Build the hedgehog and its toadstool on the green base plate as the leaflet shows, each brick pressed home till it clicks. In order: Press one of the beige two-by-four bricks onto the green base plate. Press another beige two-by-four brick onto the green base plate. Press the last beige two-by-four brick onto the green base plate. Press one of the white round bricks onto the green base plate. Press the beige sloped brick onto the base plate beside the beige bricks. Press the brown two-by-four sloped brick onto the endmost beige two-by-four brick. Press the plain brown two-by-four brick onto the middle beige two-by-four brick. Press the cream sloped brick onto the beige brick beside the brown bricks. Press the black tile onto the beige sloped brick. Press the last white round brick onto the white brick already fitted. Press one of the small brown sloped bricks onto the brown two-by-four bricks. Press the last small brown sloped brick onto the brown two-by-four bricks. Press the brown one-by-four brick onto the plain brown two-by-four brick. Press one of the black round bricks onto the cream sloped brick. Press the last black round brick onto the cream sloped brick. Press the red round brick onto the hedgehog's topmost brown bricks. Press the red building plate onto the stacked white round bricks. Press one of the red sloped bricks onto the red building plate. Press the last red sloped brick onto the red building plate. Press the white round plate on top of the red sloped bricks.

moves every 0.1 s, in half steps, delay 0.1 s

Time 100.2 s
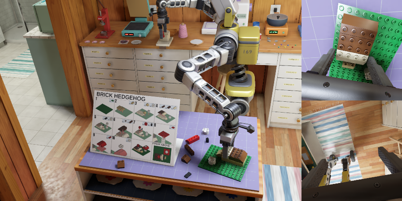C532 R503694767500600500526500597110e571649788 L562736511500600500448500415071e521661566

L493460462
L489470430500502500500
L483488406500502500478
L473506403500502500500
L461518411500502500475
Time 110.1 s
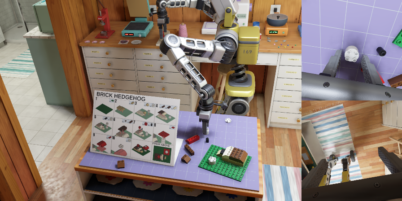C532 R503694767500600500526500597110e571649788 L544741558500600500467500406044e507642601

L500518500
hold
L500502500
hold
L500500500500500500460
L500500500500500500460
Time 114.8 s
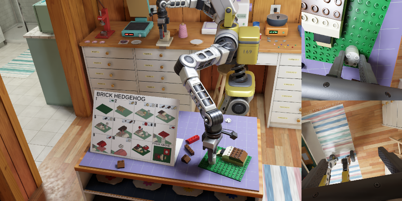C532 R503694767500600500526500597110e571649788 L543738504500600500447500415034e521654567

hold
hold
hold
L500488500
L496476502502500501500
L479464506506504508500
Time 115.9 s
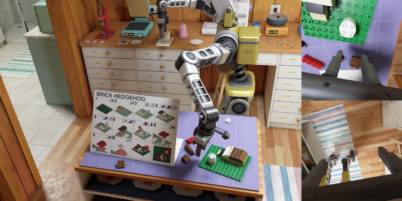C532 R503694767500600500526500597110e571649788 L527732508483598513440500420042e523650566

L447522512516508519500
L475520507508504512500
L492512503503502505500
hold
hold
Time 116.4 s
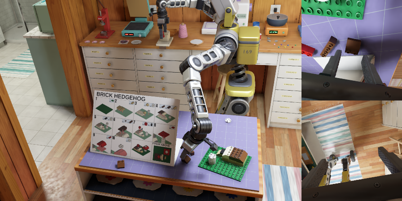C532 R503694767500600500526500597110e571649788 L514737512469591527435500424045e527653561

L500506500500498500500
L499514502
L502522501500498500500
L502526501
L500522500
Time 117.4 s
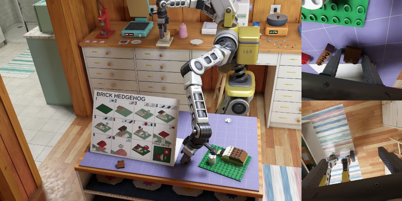C532 R503694767500600500526500597110e571649788 L514744512469591526436500423045e528656559

L500500500500500500460
L500500500500500500463
L500500500
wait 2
L500490500
L504474498500498500500
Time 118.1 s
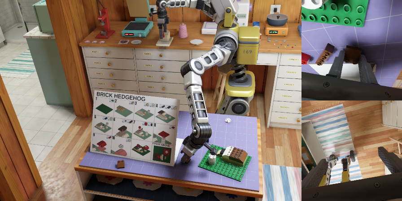C532 R503694767500600500526500597110e571649788 L514744512469591526436500423031e528656559

L515454497500496500500
L532442496500496500500
L562448490500496500500
L588462484502494501500
L604474481502492501500
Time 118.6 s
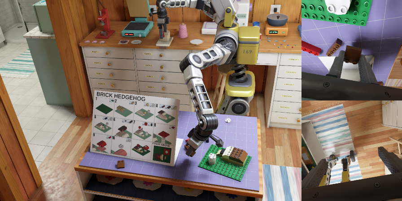C532 R503694767500600500526500597110e571649788 L522732511468592525438500422031e528650561

L609482481500492500500
L608484482500494500500
L608486482500494500500
L604488481500494500500
L595494482500494500500
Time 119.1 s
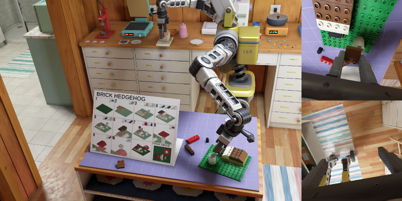C532 R503694767500600500526500597110e571649788 L551726506466591523444500417031e538652553

L576510486501494498500
L552524492
L527528497498498499500
L507524498
L500514500
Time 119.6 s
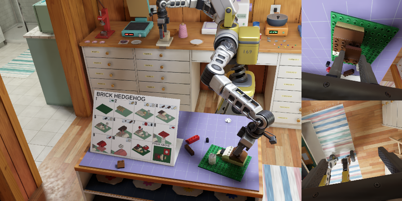C532 R503694767500600500526500597110e571649788 L569729502465591522447500415031e549658547

hold
L500500500
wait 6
L500502500
L500504500
L500504500
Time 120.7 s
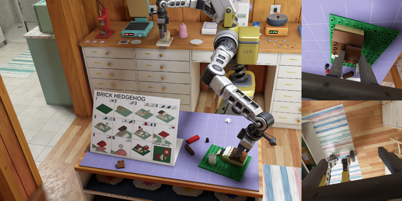C532 R503694767500600500526500597110e571649788 L569731502466591521447500415031e549658547

L500504500
L500508500
L500514500
L500518500
L500522500
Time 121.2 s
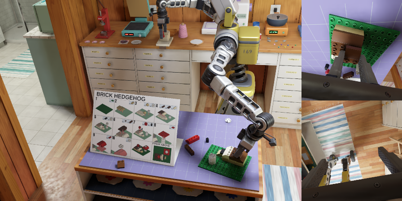C532 R503694767500600500526500597110e571649788 L569731502466591522447500415031e550659547

L500522500
hold
hold
L500508500
L500502500500498500510
L500502500500498500508
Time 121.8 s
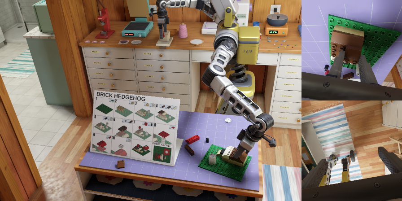C532 R503694767500600500526500597110e571649788 L569732502466591522447500415031e550659547

hold
hold
hold
hold
L500488500
L498472499
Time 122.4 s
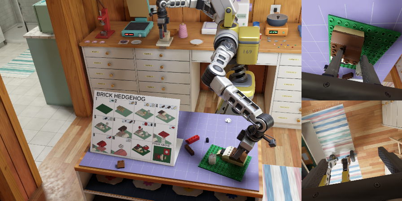C532 R503694767500600500526500597110e571649788 L569733502465591521448500415039e549659547

L487456491497490495500
L469448481495478488500
L441460467491466479500
L417478452490458472504
L406488447491454471500
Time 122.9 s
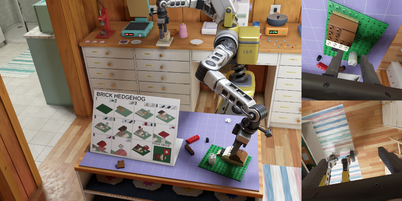C532 R503694767500600500526500597110e571649788 L564723499470594515458501409039e541654551

L407492448492454469500
L417500455495458472500
L434508464498464477505
L459516477500474484500
L482520490499482492500
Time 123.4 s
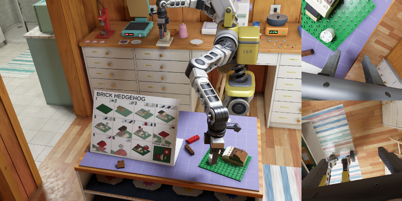C532 R503694767500600500526500597110e571649788 L539721485496600500500500400048e533655556

L495512496
L498504499500498500500
hold
hold
hold
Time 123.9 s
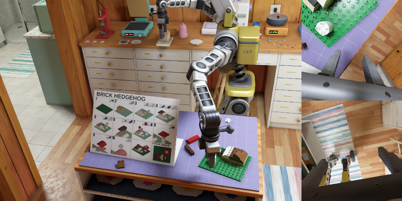C532 R503694767500600500526500597110e571649788 L537724484500600500508500400048e534658555

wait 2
Le505486497
Le510478495
Le514474493
Le515474495
Le515476495
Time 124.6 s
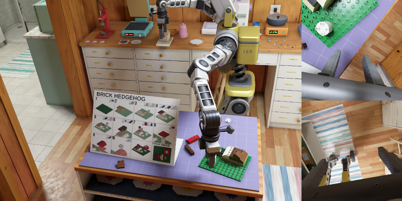C532 R503694767500600500526500597110e571649788 L537724484500600500508500400048e536654554

Le514480496
Le518478494
Le522478493
Le522480493
Le521484494
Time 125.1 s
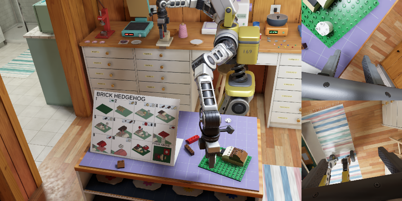C532 R503694767500600500526500597110e571649788 L537724484499600500508500400048e541648553

Le519486493
hold
hold
hold
hold
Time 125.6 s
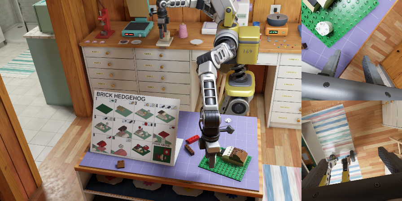C532 R503694767500600500526500597110e571649788 L537724484500600500508500400048e544645551

hold
B504500500
B513500500
B524500500
B534500500
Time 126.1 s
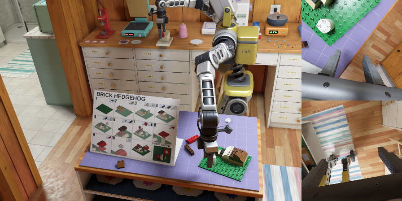C532 R501694767500600500526500597110e569649789 L535724484499600500508500400048e542645552

B543500501
B550500501
B556500500
B561500500
B564500501
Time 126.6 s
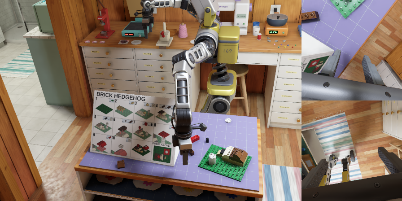C532 R474694774500600500526500597110e545649795 L508724491499600500508500400048e519645558

B566500501
B567500501
B566500501
B564500500
B560500500
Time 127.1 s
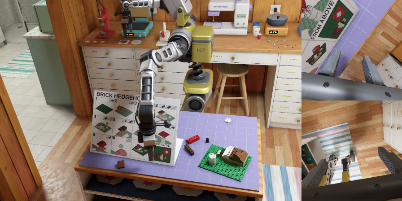C532 R441694782500600500525500597110e509649804 L476724500500600500508500400048e484645567

B554500500
B548500501
B540500501
B532500500
B523500500
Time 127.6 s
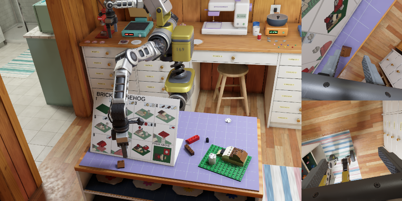C532 R413694789500600500525500597110e481649811 L448724507500600500509500400048e456645574

B513500500
hold
hold
hold
hold
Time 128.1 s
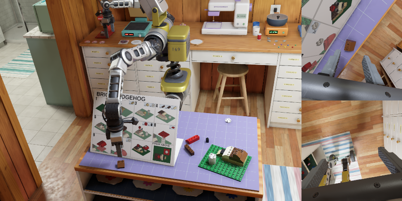C532 R407694791500600500525500597110e475649813 L442724508500600500509500400048e449645576

hold
hold
L499512502500502500500
L496526502500502500497
L495544503500504500500
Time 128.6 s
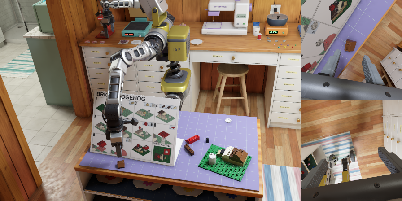C532 R407694791500600500525500597110e475649813 L442726509500600500508500400048e449645576

L492556506500506500500
L493550505500506500500
L496532502500504500500
L497514500
L499504502
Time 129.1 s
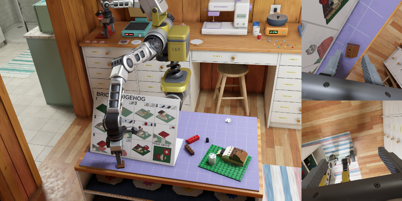C532 R407694791500600500525500597110e475649813 L440737510500600500504500400045e450651574

hold
hold
L500506500500498500500
L500516500500496500500
L500526500
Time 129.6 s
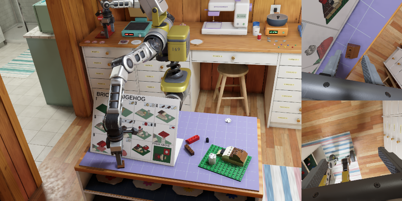C532 R407694791500600500525500597110e475649813 L440738510500600500505500400045e450652574

L500532500
L500528500
L501518498
L500510500
hold
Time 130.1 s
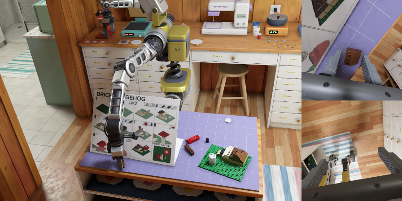C532 R407694791500600500525500597110e475649813 L440745510500600500505500400045e452656573

L500500500
L501500498500498500460
L500500500500498500460
L500500500500500500460
L500500500500500500490
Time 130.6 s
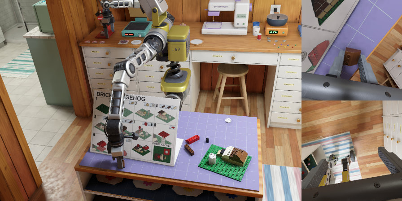C532 R407694791500600500525500597110e475649813 L440745510500600500506500400031e452657573

L500500500500500500490
L500500500500500500490
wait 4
L500488500
L500474503500498500500
L499452504500484500500
L500436506500466500500
L502430504500458500500
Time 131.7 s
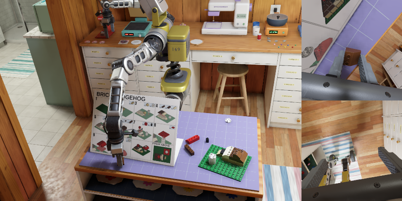C532 R407694791500600500525500597110e475649813 L440739510500600500511500401031e450652574

L502434504501458498500
L502450504501468498500
L500470503500482500500
L500486503500492500500
hold
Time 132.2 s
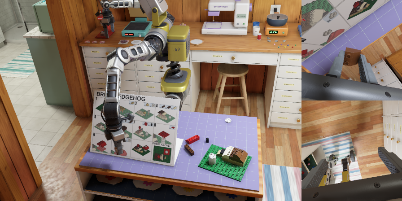C532 R407694791500600500525500597110e475649813 L441724511500600500542500409031e446644578

L500502500
hold
B499500500
B494500500
B486500500
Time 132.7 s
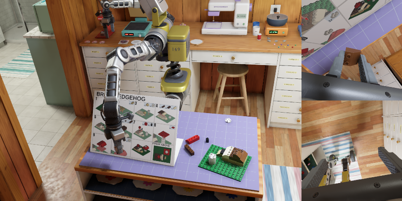C532 R407694791500600500525500597110e475649813 L441724511500600500543500410031e445644579

B476500500
B466500500
B458500500
B450500500
B444500500
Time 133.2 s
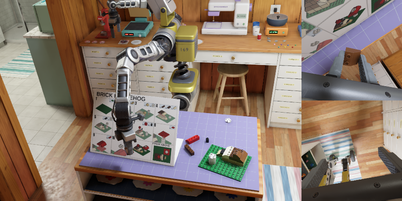C532 R418694788500600500525500597110e489649809 L452724508500600500543500410031e460644575

B439500500
B436500500
B434500500
B433500500
B434500500
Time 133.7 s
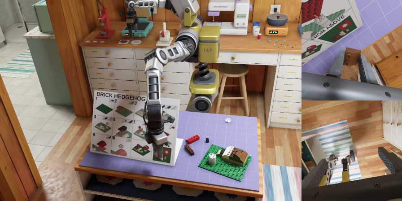C532 R454694779500600500525500597110e522649801 L488724499500600500543500410031e493644566

B437500500
B441500501
B446500501
B453500500
B461500500
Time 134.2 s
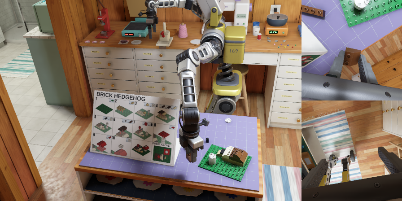C532 R484694771500600500525500597110e555649792 L519724491500600500543500410031e526644558

B469500500
B478500500
B488500500
hold
hold
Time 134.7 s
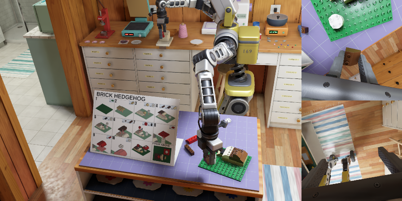C532 R502694766500600500525500597110e570649788 L536724486500600500543500410031e541644554

hold
hold
hold
hold
L507490504500496500500
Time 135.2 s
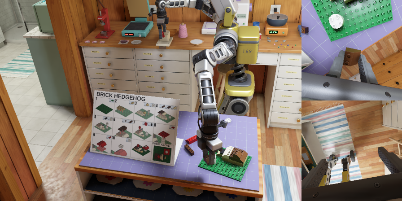C532 R502694766500600500525500597110e570649788 L536724487500600500543500410031e541644554

L518480510500490500500
L543478527500480500500
L570484542500472500500
L592492553500464500500
L602498559501460498500
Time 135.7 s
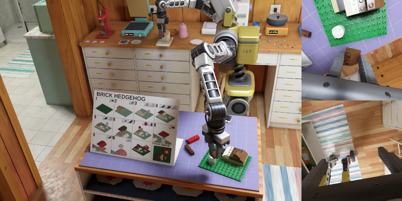C532 R502694766500600500525500597110e570649788 L545720492500600500555500417031e539636558

L604502561501460498500
L598506558501464498500
L578518547501468498500e515488497
L556530533501474498500
L530540518500484500500
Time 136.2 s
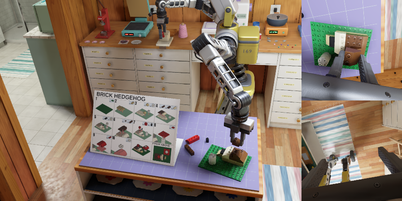C532 R502694766500600500525500597110e570649788 L571721507500600500581500441031e542628561

L509542505
L500536500
L500528500
L500516500
hold
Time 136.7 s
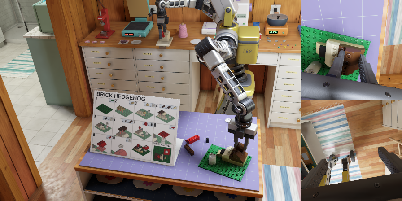C532 R502694766500600500525500597110e570649788 L575731510500600500585500447031e544632557

hold
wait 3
L498500499
hold
hold
hold
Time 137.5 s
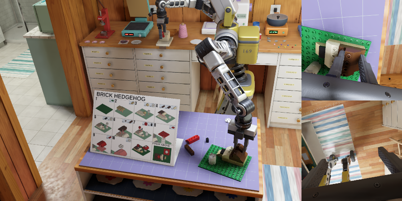C532 R502694766500600500525500597110e570649788 L575732510500600500585500447031e544632557

L495500496
L495502493
L497504495
L500504497
L500504500
L500504500
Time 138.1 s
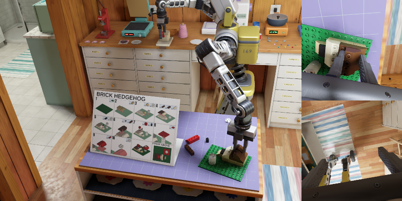C532 R502694766500600500525500597110e570649788 L574733509500600500585500447031e544633557

hold
L500504500
L500510500
L500514500
L500518500
L500522500
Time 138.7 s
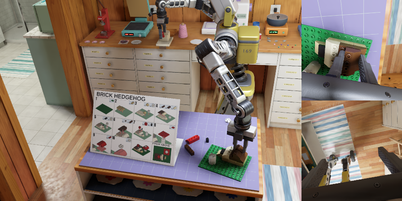C532 R502694767500600500525500597110e570649788 L574733509500600500585499447031e544634557

L500524500
hold
hold
L500514500
L499504502
L500502500
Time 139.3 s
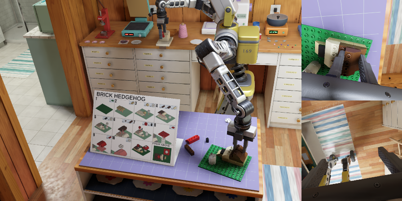C532 R502694767500600500525500597110e570649788 L574733509500600499585500447031e544634557

L500502497
hold
L498502496
L500502497
L501502498
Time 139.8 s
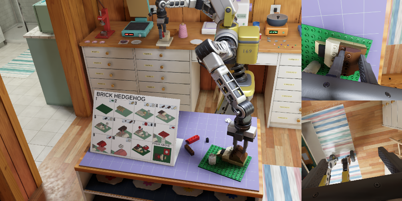C532 R502694766500600500525500597110e570649788 L574733508500600500585500447031e544634556

L504502501
L503502503
L502502504
hold
L497500503
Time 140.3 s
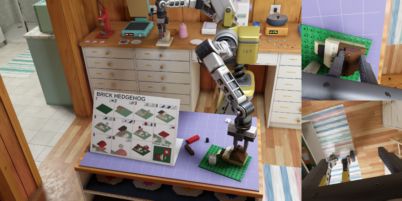C532 R502694766500600500525500597110e570649788 L574733508500600500585500447031e544634556

L496500502
L496500499
L497500497
L498500496
L501500496
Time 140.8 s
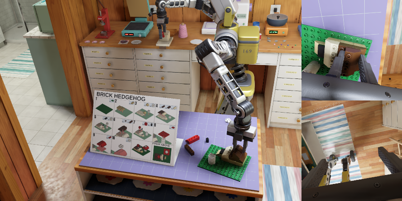C532 R502694766500600500525500597110e570649788 L574733508500600500585500447031e544634557

hold
L502502501
L502506501
L502512501
L502516501
